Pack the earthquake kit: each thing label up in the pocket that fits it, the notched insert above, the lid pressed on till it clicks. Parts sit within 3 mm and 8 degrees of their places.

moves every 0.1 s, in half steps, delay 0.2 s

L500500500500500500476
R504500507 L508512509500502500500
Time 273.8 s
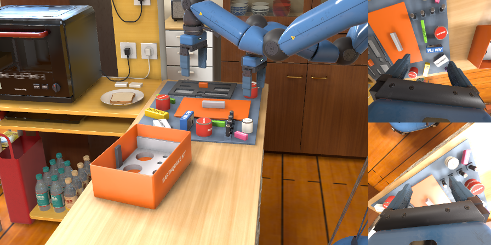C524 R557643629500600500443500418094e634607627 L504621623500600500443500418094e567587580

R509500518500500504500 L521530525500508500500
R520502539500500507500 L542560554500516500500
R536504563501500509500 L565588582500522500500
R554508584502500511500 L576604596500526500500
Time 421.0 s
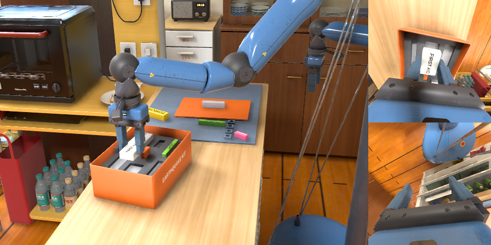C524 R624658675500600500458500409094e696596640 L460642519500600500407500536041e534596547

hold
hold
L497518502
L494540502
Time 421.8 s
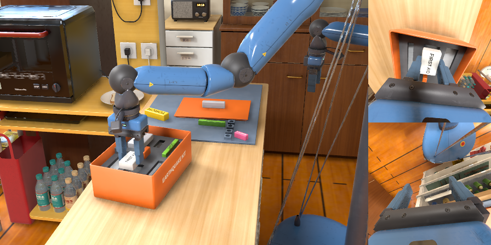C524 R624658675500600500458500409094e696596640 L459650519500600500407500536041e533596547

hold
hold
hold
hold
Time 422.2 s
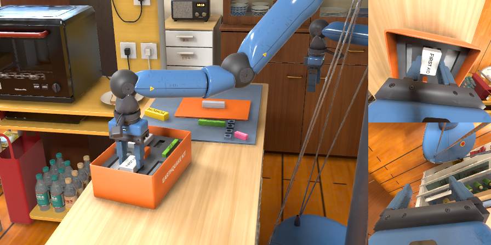C524 R624658675500600500458500409094e696596640 L459652519500600500407500536041e534596547

hold
hold
L500500500
L499502498
L499506498
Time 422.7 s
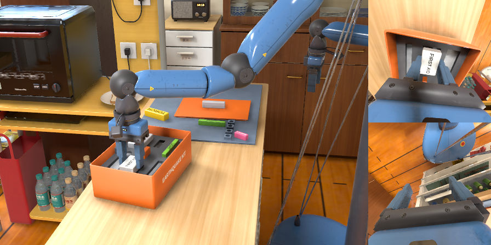C524 R624658675500600500458500409094e696596640 L459652519500600500407500536041e534596547

L501510497
L502510499
L500510500
L500510500
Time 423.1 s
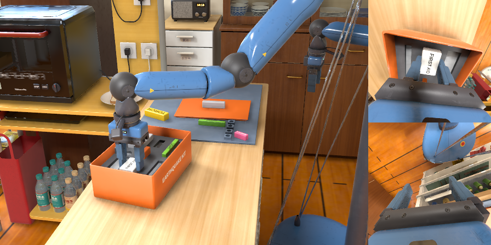C524 R624658675500600500458500409094e696596640 L459654518500600500407500536041e534596547

L500506500
hold
hold
L500504500499498498510
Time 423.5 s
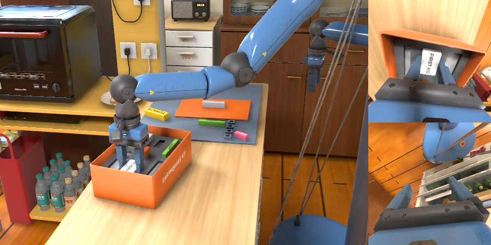C524 R624658675500600500458500409094e696596640 L459655518500600500407500536041e533596547

L500502500499498498509
hold
hold
hold
hold
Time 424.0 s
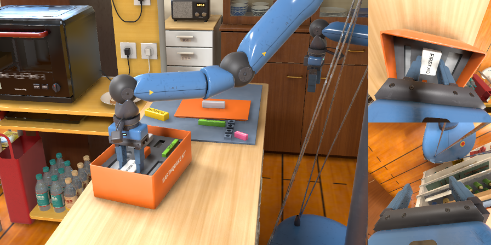C524 R624658675500600500458500409094e696596640 L459655518501600500407501535041e533595547

hold
hold
L501484502
L501466502
L500450507500498500500
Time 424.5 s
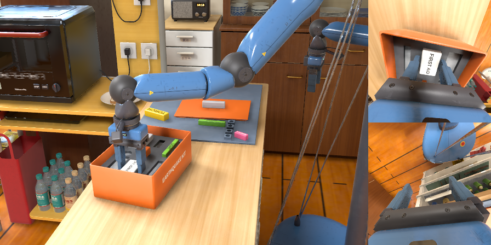C524 R624658675500600500458500409094e696596640 L459655519501600500406501535050e533595547

L499446517500494500500
L498462544500482500500
L497486573500468500500
L496498600500454500500
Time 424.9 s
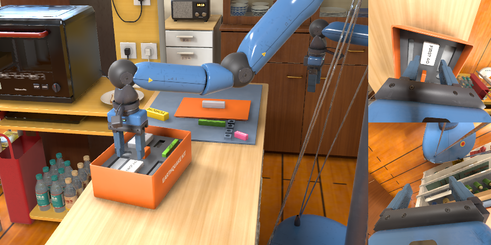C524 R624658675500600500458500409094e696596640 L459645521500600500405500531050e533596548

L492500621500444500500
L493500630500442500500
L495498632502442499500
L495500632502440499500
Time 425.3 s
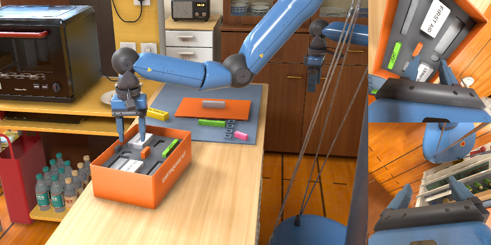C524 R624658675500600500458501409094e696596640 L458644545500600499400500496050e535600558

L493500630500440500500
L493500630501440502500
L492500631501440502500
L492510631502440499500
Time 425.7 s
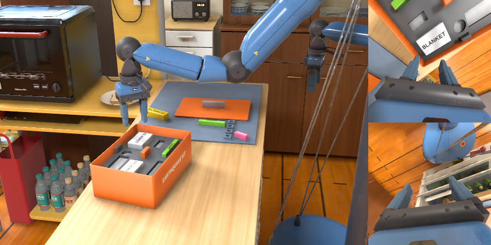C524 R624658675500600500458501409094e696596640 L457644574500600499412500452050e535601570

L494524628502442499500
L496550612501450502500
L495572589501460502500
L496566557503474501500
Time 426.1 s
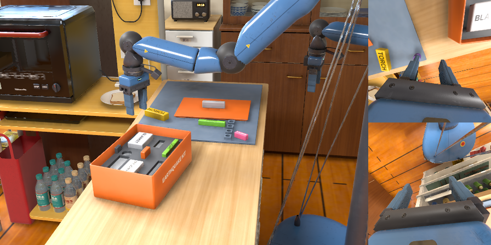C524 R624658675500600500458500409094e696596640 L455648602500600500441500419050e533598583

L498544527503486501500
L498522508
L499508503500498500500
hold
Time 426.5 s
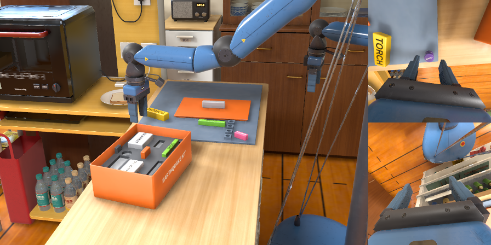C524 R624658675500600500458500409094e696596640 L455661613500600500456500410050e531594589

hold
hold
hold
L501500497
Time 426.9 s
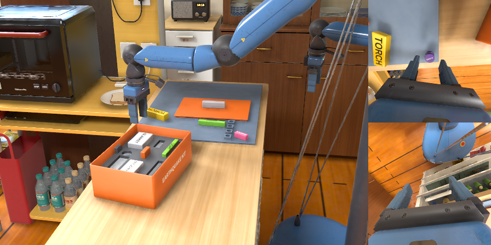C524 R624658675500600500458500409094e696596640 L455661614500600500456500410050e530594590

L500500496
hold
hold
hold
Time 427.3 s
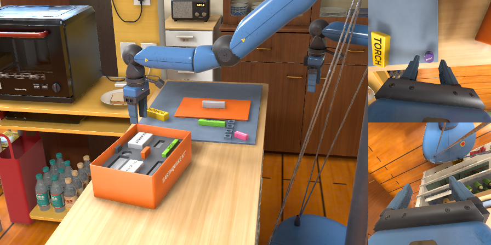C524 R624658675500600500458500409094e696596640 L455661613500600500456500410050e530594589

L501510502501500502492
L501522502
L500534500
L498536501
L498528501
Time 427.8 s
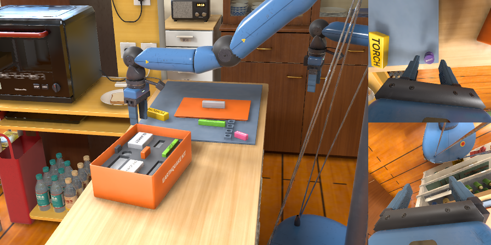C524 R624658675500600500458500409094e696596640 L455664613500600500456500410050e531594589

L500518500
L502510499
hold
hold
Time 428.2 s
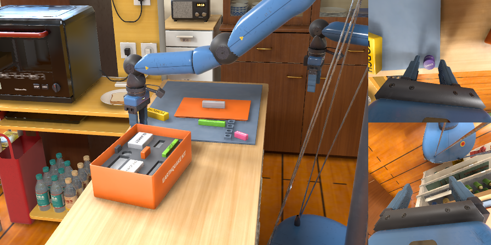C524 R624658675500600500458500409094e696596640 L454670613500600500456500410042e529592590

hold
hold
L500500500500500500475
hold
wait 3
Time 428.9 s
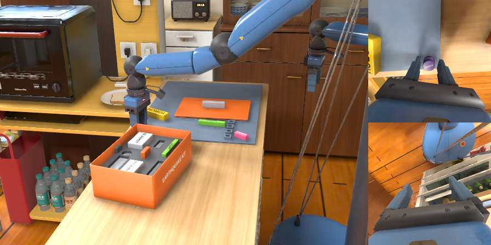C524 R624658675500600500458500409094e696596640 L455670613500600500456500410042e529592590

hold
hold
hold
L500482500
L499462498
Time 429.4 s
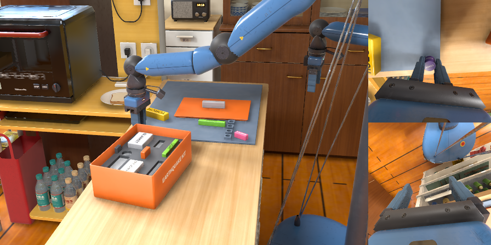C524 R624658675500600500458500409094e696596640 L455670613500600500456500410027e529592590

L500436488
L501412468
L499402436499498498500
L498408404499496498500
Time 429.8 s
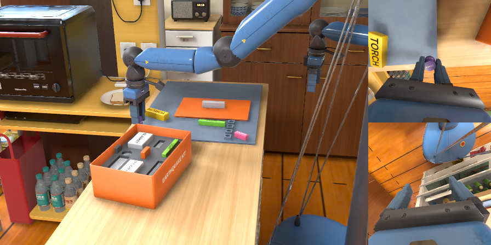C524 R624658675500600500458500409094e696596640 L454660611499600501456500410027e531594589

L499434384499496498500
L497460373499496498500
L495480370499494498500
L498494371500494500500
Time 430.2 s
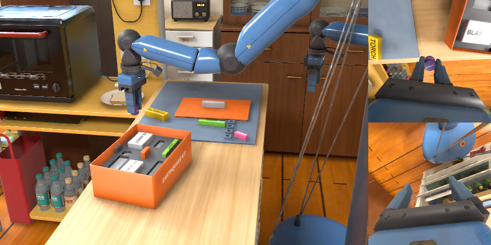C524 R624658675500600500458500409094e696596640 L454643590500600500458500409027e532598580

L499498372500496500500
L498500375500496500500
L497500385498496501500
L497504402498496501500
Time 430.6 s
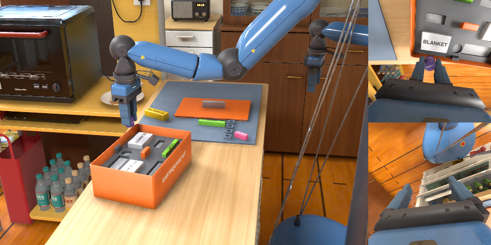C524 R624658675500600500458500409094e696596640 L453641562500600501461501408027e532598568

L498524435
L499542465
L500546488
L501536497
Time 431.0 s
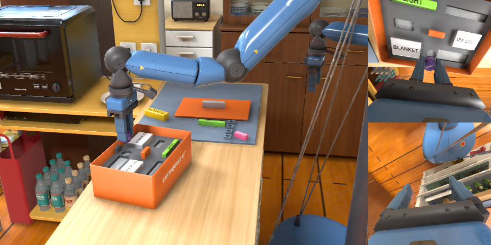C524 R624658675500600500458500409094e696596640 L453645544500600501464501407027e531596558

L501520502
L501506502
hold
L500500500
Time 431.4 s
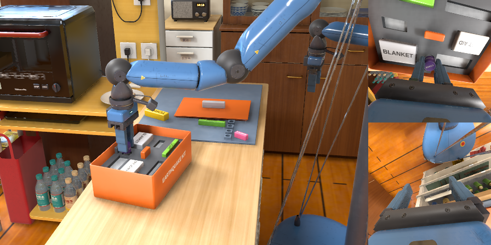C524 R624658675500600500458500409094e696596640 L452652543500600500464500407027e531596558

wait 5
L501498502
hold
hold
hold
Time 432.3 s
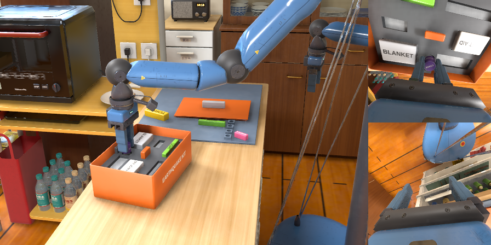C524 R624658675500600500458500409094e696596640 L453652543500600500464500407027e531596558

hold
L501502502
L501504502
L503508501
L502510499
L500510500
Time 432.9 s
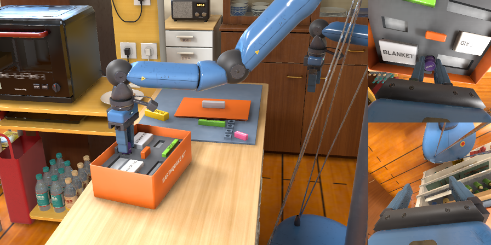C524 R624658675500600500458500409094e696596640 L453653543500600500464500407027e531597558

L500510500500498500500
L500508500
L500504500
hold
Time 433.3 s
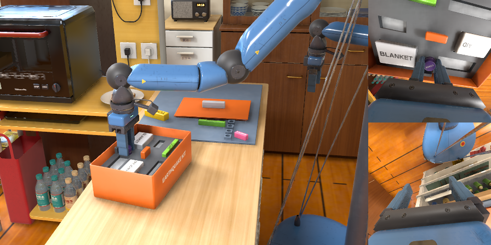C524 R624658675500600500458500409094e696596640 L453655543500600500464500407027e531597558

hold
L500502500501500497511
hold
L500502500500500500500
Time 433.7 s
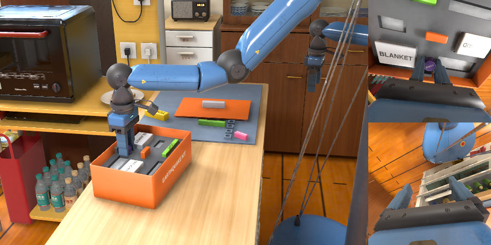C524 R624658675500600500458500409094e696596640 L453655543500600500464500407027e531597558

hold
hold
L500500500
hold
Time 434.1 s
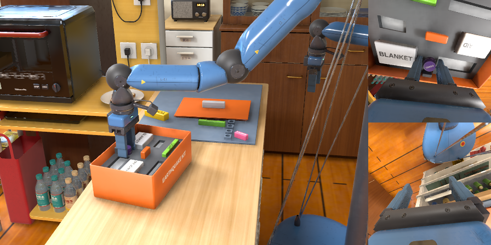C524 R624658675500600500458500409094e696596640 L453656543500600500464501407038e531596558

hold
L500482500
L501462502
L502450506
L503452515500502500500
L505468542500504500500
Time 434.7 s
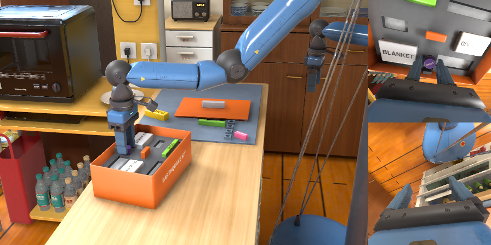C524 R624658675500600500458500409094e696596640 L453652543500600500464500407038e531596558

L512488573500506500500
L515500605500508500500
L517500627500510500500
L518500636500510500500
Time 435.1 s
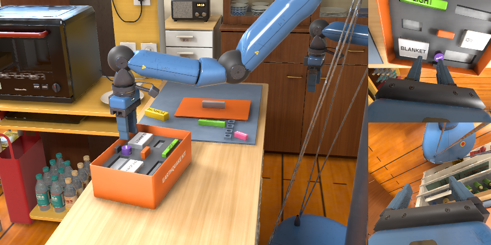C524 R624658675500600501458501409094e696596640 L454645552500600500462500408038e533598562

L520500635500510500500
L520498635502512499500
L520500635502512499500
L518502636500510500500
